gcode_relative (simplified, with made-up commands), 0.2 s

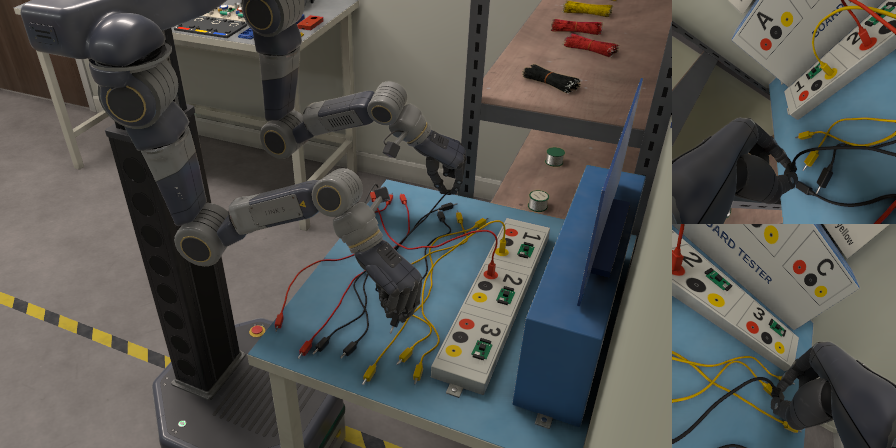R 521 -176 73, 1 -14 -99, 99 -11 2, 1, tips 15 35 124, 16 58 125, 7 45 62, -10 43 56, -22 42 51. L 472 227 71, 6 16 -98, -99 -15 -8, 0, tips 17 -36 124, 16 -58 126, 7 -45 63, -10 -42 56, -22 -42 51. Base. Camera 850 -964 896, -39 70 -59, 89 45 -5

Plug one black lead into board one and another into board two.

T1 G91 G1 X14.3 Y24.1 Z2.9 A7.8 B-0.5 C-1.4 S0.0
T2 G91 G1 X21.5 Y-10.5 Z3.6 A-7.9 B-1.7 C1.9 S0.0
